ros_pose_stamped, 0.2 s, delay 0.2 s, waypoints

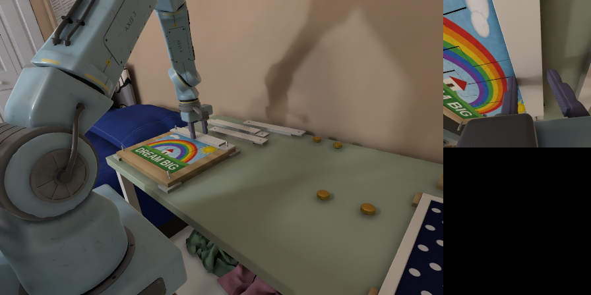R 493 246 41, 0 -1 -100, 100 0 0, 42. Base. Camera 46 -381 341, 60 67 -42, 71 -70 -10
pose: {position: {x: 0.4931, y: 0.2463, z: 0.0411}, orientation: {x: 0.706, y: 0.708, z: -0.005, w: 0.002}}
gripper: {position: 0.0423}
base: {forward: 0.0000, left: 0.0000, turn_left: 0.000}

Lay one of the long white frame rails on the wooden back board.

pose: {position: {x: 0.5244, y: 0.2467, z: 0.0807}, orientation: {x: 0.706, y: 0.709, z: -0.001, w: 0.001}}
base: {forward: -0.0007, left: 0.0000, turn_left: 0.000}
